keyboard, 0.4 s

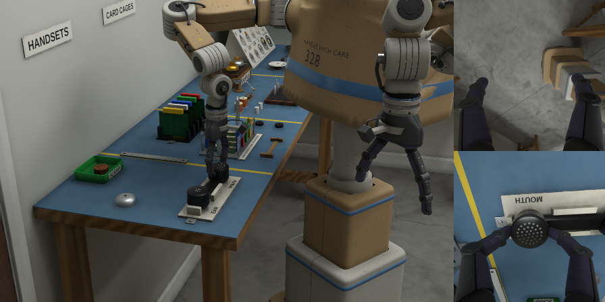R -36 699 1497, 0 100 0, -40 0 -92, 50, tips 0 -33 145, 0 34 146. L 280 488 938, 0 100 0, -57 0 82, 126, tips 0 75 146, 0 -74 147. Base. Camera 754, -1 40 92, 100 2 0

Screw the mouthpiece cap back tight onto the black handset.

R> z4 thumb 0 -28 7 index 0 39 13
